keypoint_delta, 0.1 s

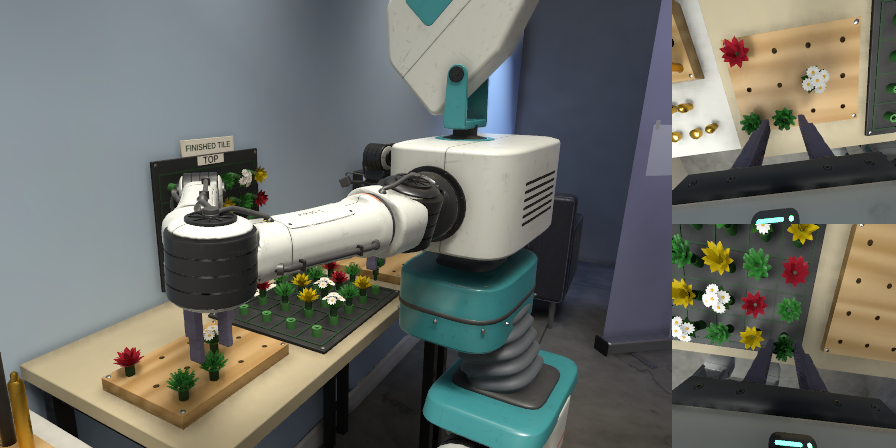R 100 398 1152, 0 100 0, 52 0 85, 37. L -204 404 740, 0 100 0, 52 0 85, 53. Base. Camera 489, 0 25 97, 100 0 0

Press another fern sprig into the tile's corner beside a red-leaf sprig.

R500518500502499504497499496 L500522500498499497503499505 B500500500
